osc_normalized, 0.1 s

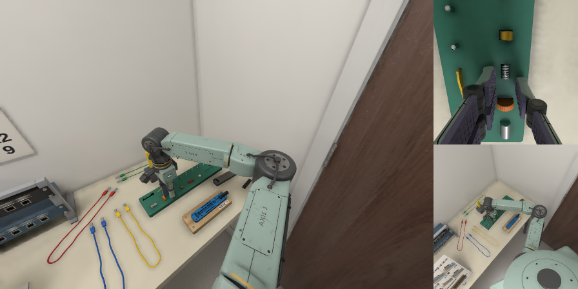R 707 29 41, 0 0 -100, -90 -44 0, 22. Base. Camera 240 -26 566, 79 -25 -57, -30 -95 0

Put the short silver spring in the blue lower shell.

[0.001, -0.007, -0.018, 0.000, 0.000, 0.000, 0.63, 0.000, 0.000, 0.000]
